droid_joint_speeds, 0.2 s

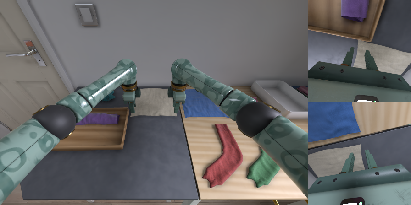R joints 84 9 -65 53 102 -119 -12, 639 -109 64, 0 -1 -100, -100 0 0, 33. L joints 83 7 -60 50 98 -119 -14, 644 106 59, 0 -1 -100, 100 0 0, 33. Torso joints 241. Base. Head 0 42. Camera 193 0 501, 74 0 -67, 0 -100 0

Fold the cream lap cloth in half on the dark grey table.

[-0.05, -0.19, 0.00, -0.37, -0.26, 0.26, -0.34, 0.70, -0.07, -0.09, -0.01, -0.18, -0.19, 0.22, -0.19, 0.70, 0.000, 0.000, 0.000, 0.00, 0.00, 0.00]
